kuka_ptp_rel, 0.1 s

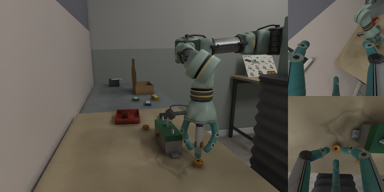R joints 87 13 -99 94 -123 96 -8, 476 -1 56, 0 0 -100, -48 -88 0, 37, tips 0 -27 146, 23 14 146, -22 13 147. L joints -20 61 41 138 -97 44 -124, 417 309 325, 79 -61 -11, -62 -76 -21, 142, tips 0 82 147, 71 -41 147, -71 -41 147. Torso joints 422. Base. Camera 725 466 337, -18 -96 -23, -98 19 -2

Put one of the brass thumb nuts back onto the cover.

R: PTP_REL {A1 -0.33, A2 -0.01, A3 -0.13, A4 -0.07, A5 -0.22, A6 -0.25, A7 0.12}
R: GRIP(37.2)
